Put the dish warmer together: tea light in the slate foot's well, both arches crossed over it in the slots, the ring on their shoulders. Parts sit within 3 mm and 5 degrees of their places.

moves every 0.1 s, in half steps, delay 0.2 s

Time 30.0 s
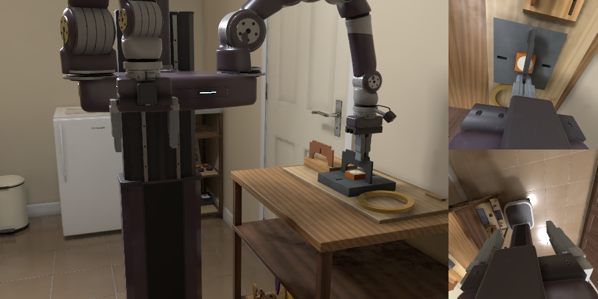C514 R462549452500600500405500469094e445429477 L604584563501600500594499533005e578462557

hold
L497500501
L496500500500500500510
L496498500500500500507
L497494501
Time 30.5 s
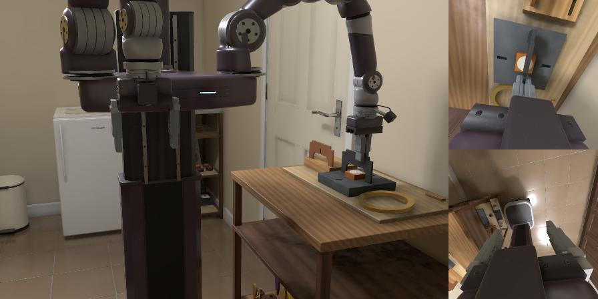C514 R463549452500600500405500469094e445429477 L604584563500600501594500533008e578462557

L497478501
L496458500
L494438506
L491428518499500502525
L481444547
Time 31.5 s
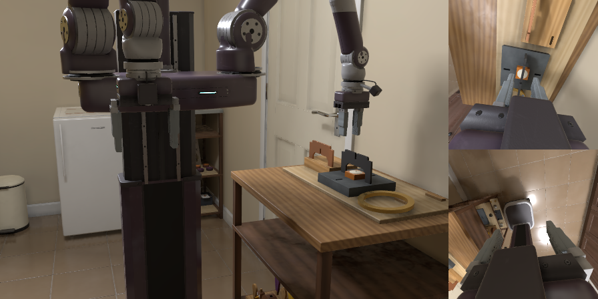C514 R463549452500600500405500469094e445429477 L597567580500600500594500533037e568449566

L461506591
L466516580
L478528552
L488536523
R499500497 L495526509
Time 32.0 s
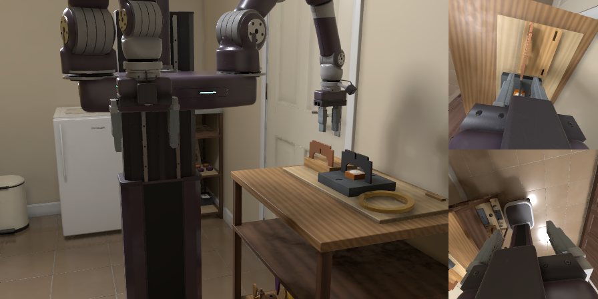C514 R462549452500600500405500469094e445429477 L588570605500600499594500533037e561452582

L499512502
L497506498
L497504498
hold
hold
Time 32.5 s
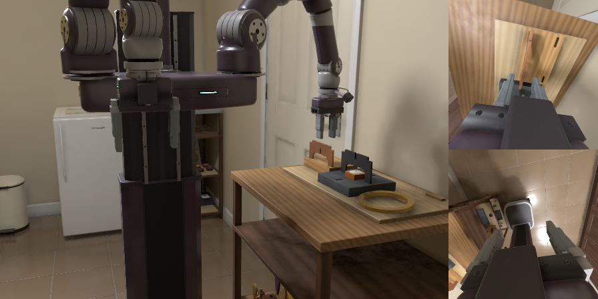C514 R462549452500600499405500469094e445429477 L587576606500600500594500533037e562457585

hold
L498506499
L498516499
L498526499
L498534499
L498528499
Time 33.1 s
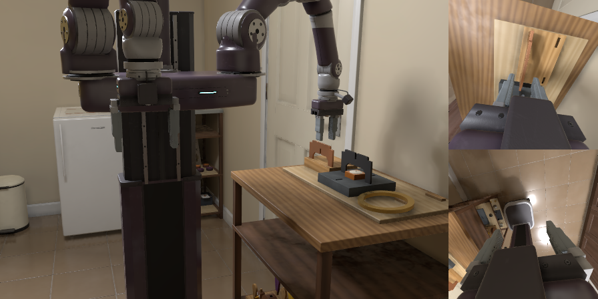C514 R463549452500600499405500469094e445429477 L587578606500600500594500533037e562459586

L498520499
L497512498
L497504498
hold
hold
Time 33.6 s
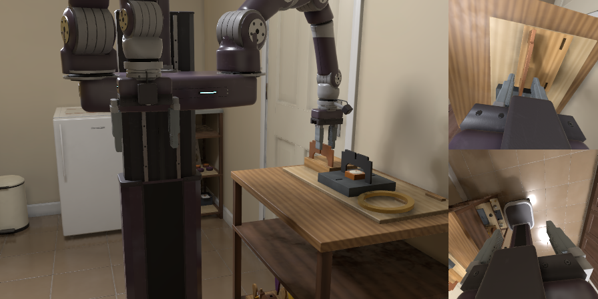C514 R463549452500600499405500469094e445429477 L587585606500600500594500533037e564465587

L498498499500500500462
hold
hold
hold
hold
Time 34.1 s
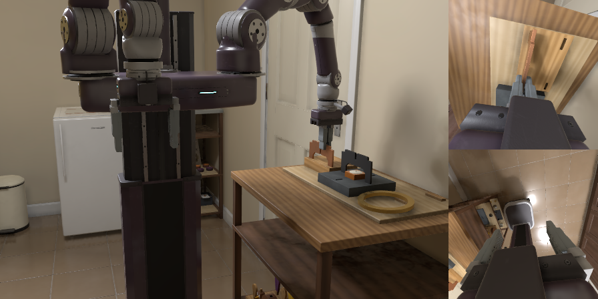C514 R463549452500600499405500469094e445429477 L587585606500600500594500533005e564465587

hold
L498482499
L498460499
L498432499
L500416496500504500500
L502422485500516500500
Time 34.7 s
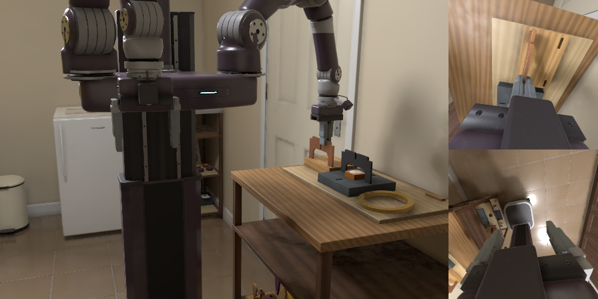C514 R463549452500600499405500469094e445429477 L587577606500600500594500533005e562458585

L505446473500532500500
L510472460500546500500
L514488450500558500500
L514492446500562500500
L514494443500564500500
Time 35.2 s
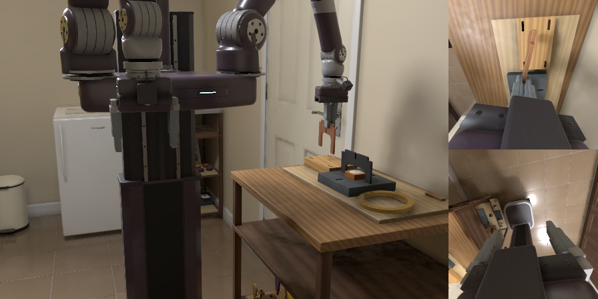C514 R463549452500600499405500469094e445429477 L589566598500600500600500498005e561448577

L512494442500564500500
L512494442500566500500
L513492444500566500500
L513492444500564500500
L514494443499564497500
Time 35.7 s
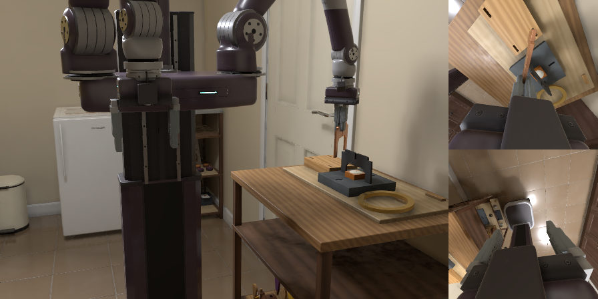C514 R463549452500600499405500469094e445429477 L593565583500600500583500445005e564446570

L513496444499562497500
L509504454500552500500
L507514465500542500500
L505526477500526500500
L501530491501512498500
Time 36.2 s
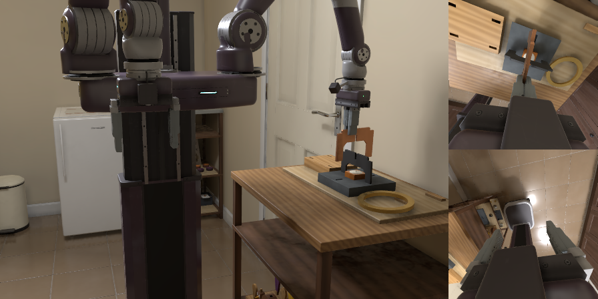C514 R463549452500600499405500469094e445429477 L597567568500600500537500407005e568447559

L499520497
L497510501
L497502501
L497500501
hold
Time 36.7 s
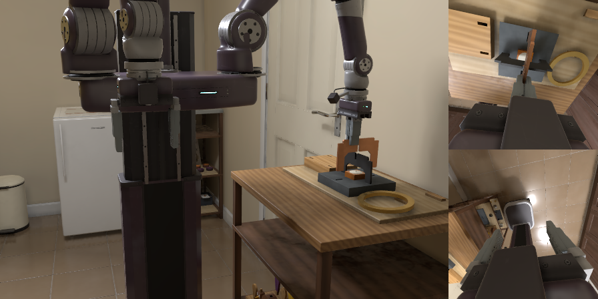C514 R463549452500600499405500469094e445429477 L597573567500600500532500405005e571451559

hold
hold
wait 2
L497500501
L497504501
L498506499
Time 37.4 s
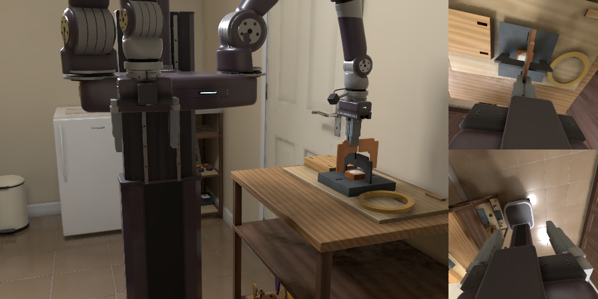C514 R463549452500600500405500469094e445429477 L597573567500600500532500405005e571451559

L498504499
L497504501
L497506501
L498506499
L498506499
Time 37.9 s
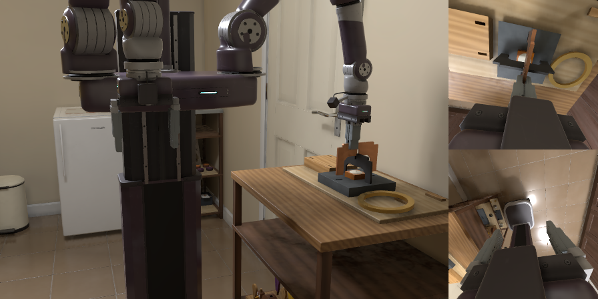C514 R463549452500600500405500469094e445429477 L597576567500600500532500405005e573454560

L497506501
L497506501
L498504499
L498506499
L496510500
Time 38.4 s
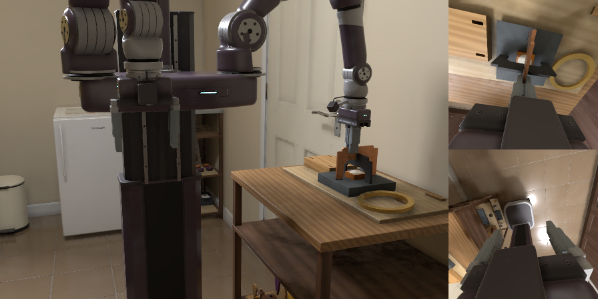C514 R463549452500600499405500469094e445429477 L597579567500600501533500405005e574456560

L496514500
L500496500500500500500
L498496499
L500498500
hold
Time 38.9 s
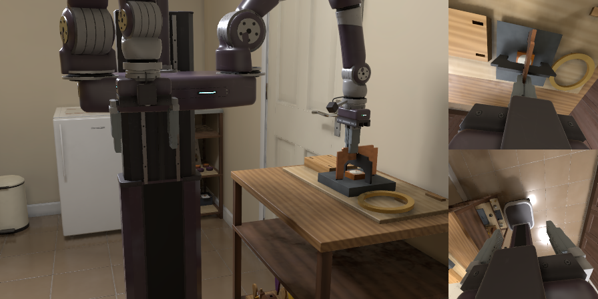C514 R463549452500600500405500469094e445429477 L598579567501600501533500405005e573456560

hold
hold
hold
L497492501499500502500
L496488500
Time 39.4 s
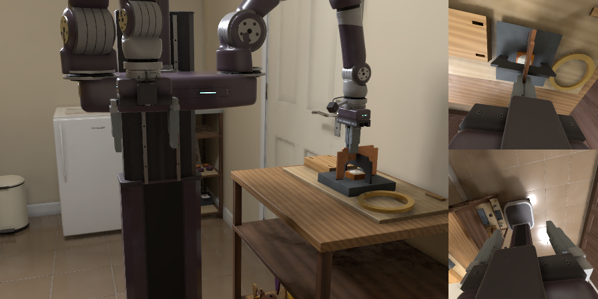C514 R463549452500600500405500469094e445429477 L597579567501600501533500405005e573456560

hold
L498492499
hold
hold
hold
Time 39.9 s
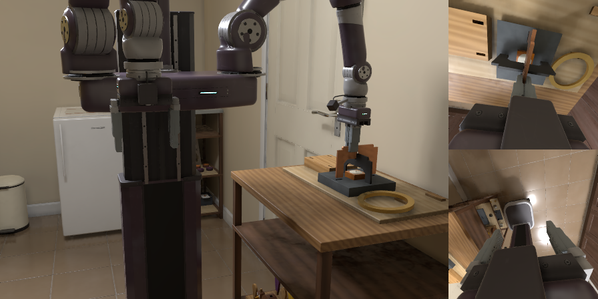C514 R463549452500600500405500469094e445429477 L597577567500600500533500405005e573455560

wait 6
L497496501
L497500501
L497504501
L497504501
L497504501
L496508500
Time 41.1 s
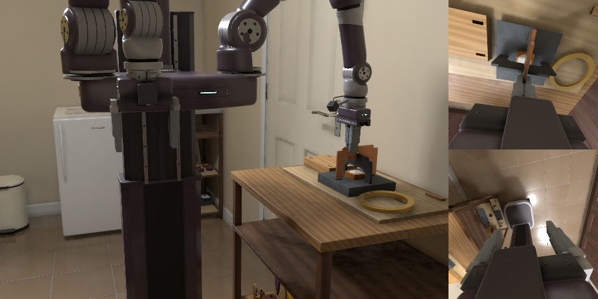C514 R463549452500600500405500469094e445429477 L597578567500600500533500405005e573456560

L496512500
L500496500500500500500
L498496499
hold
hold
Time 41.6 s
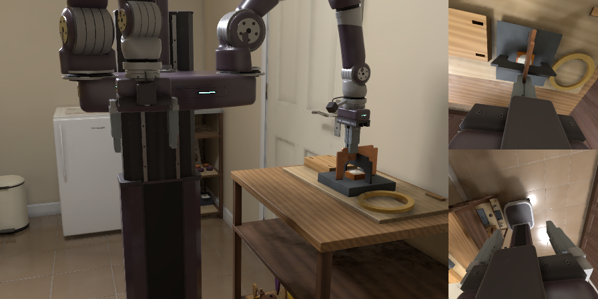C514 R462549452500600500405500469094e446429477 L597579567501600500532500405005e573456560

hold
hold
L497496501
L497492501499498502500
L497488501
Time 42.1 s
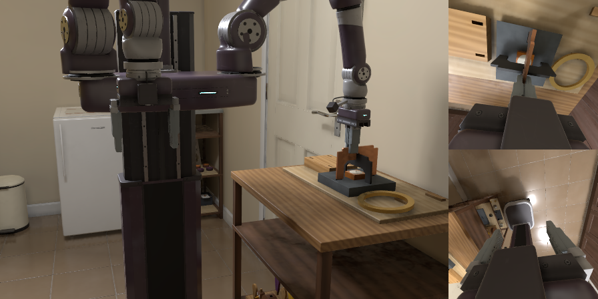C514 R463549452500600500405500469094e445429477 L597579567501600500532500405005e573456560

hold
hold
hold
hold
hold
hold
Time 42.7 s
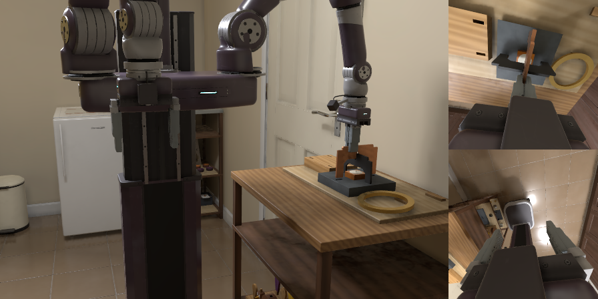C514 R463549452500600500405500469094e445429477 L597578567500600500533500406005e573455560

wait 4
L497494501501502498500
L496494500
L496500500
L496504500
L497506501
L498506499
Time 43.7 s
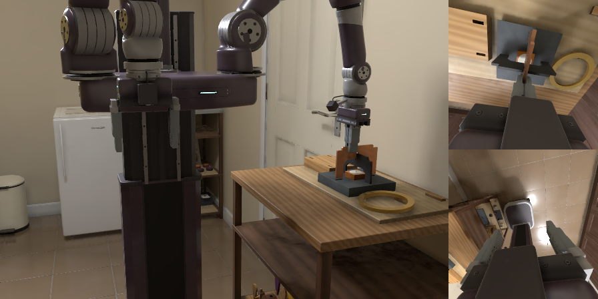C514 R463549452500600500405500469094e445429477 L597578567500600500532500405005e573456560

L496510500
L496516500
L500496500500500500500
L498496499
L502498501
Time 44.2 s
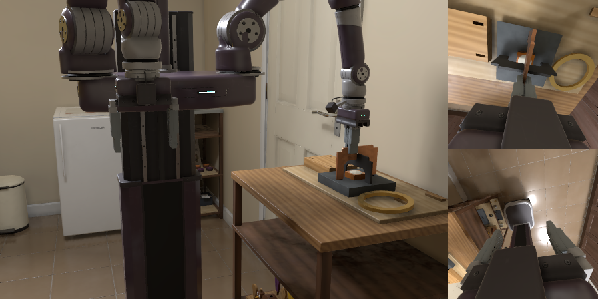C514 R462549452500600500405500469094e446429477 L597579567502600501532500405005e573456560

L496496500500500500500
hold
hold
L497492501499500502500
L497488501
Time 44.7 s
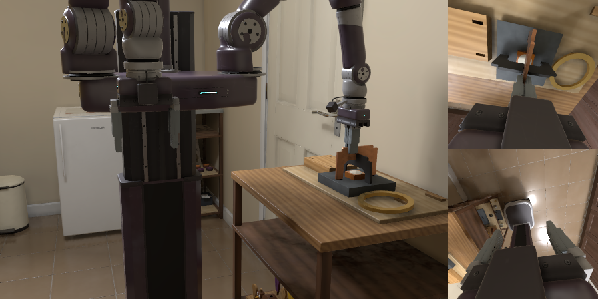C514 R463549452500600500405500469094e445429477 L597579567501600500533500405005e573456560

hold
hold
L498494499
hold
hold
hold
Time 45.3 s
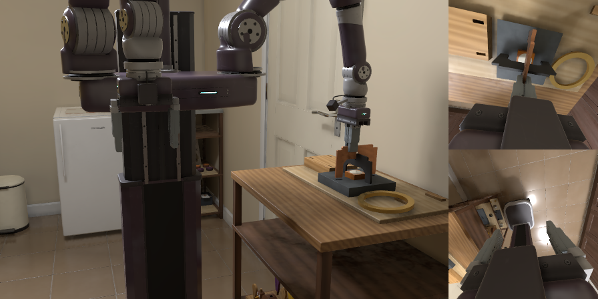C514 R463549452500600500405500469094e445429477 L597578567500600500533500405005e573455560

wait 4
L499496502
L502496501
L502498501
L500502500
L497506501
L497506501
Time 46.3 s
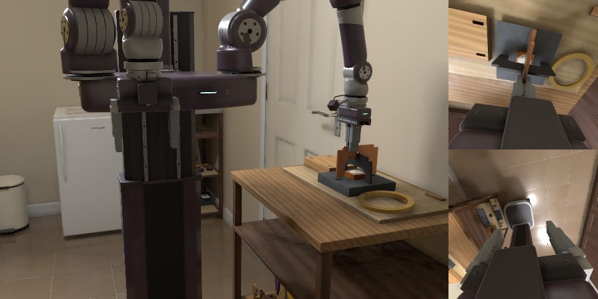C514 R463549452500600500405500469094e445429477 L597578567500600500533500405005e573456560

L496508500
L496512500
L496516500
L497496501499500502500
hold
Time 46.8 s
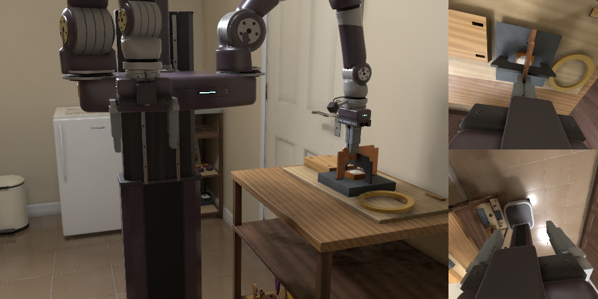C514 R462549452500600500405500469094e446429477 L598579567501600500533500405005e574456560

hold
hold
hold
hold
hold
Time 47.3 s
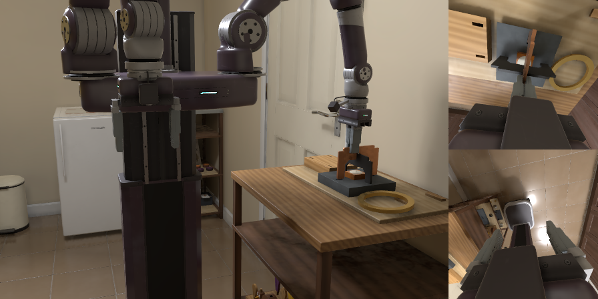C514 R463549452500600499405500469094e445429477 L598579567500600500533500405005e573456560

L496492500
L496488500
hold
hold
hold
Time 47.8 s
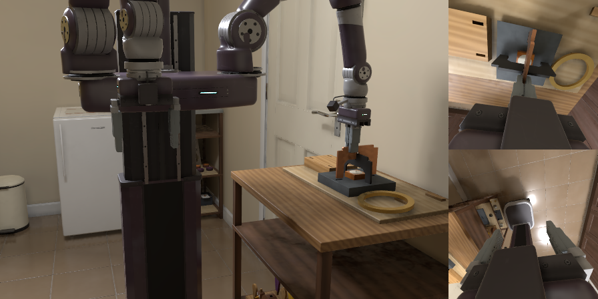C514 R463549452500600499405500469094e445429477 L597578567500600500533500405005e573455560

hold
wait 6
L498494499
L498496496
L497500498
L497504498
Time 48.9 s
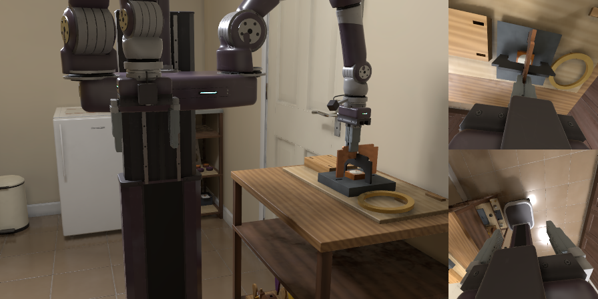C514 R463549452500600499405500469094e445429477 L597577567500600500533500405005e573455560

L498506499
L498506499
L496510500
L496516500
L500496500500500500500
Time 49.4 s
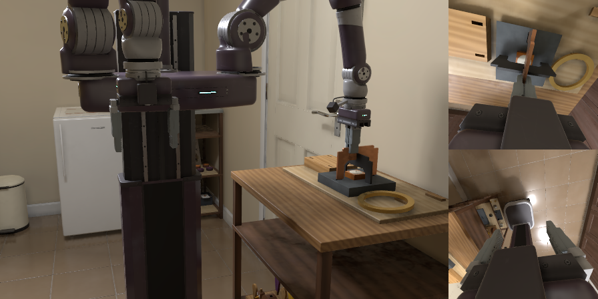C514 R462549452500600499405500469094e445429477 L597579567501600500533500405005e573456560

L497496498
hold
L498496499500500500500
hold
hold
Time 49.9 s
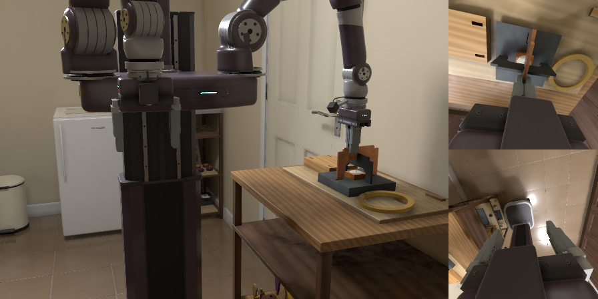C514 R463549452500600499405500469094e445429477 L598579567501600500533500405005e573456560

L496492500499500502500
L496488500
hold
hold
hold
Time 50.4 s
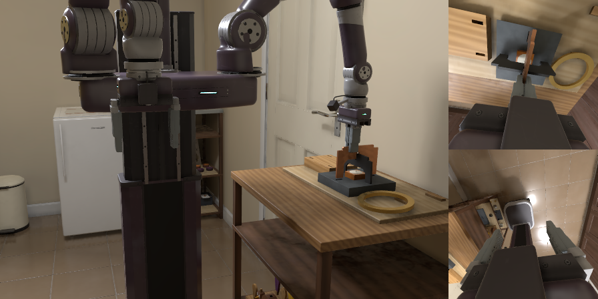C514 R463549452500600499405500469094e445429477 L597578567500600500533500405005e573455560

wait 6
L496494502
L497496505
L498502503
L497506501
L497508501
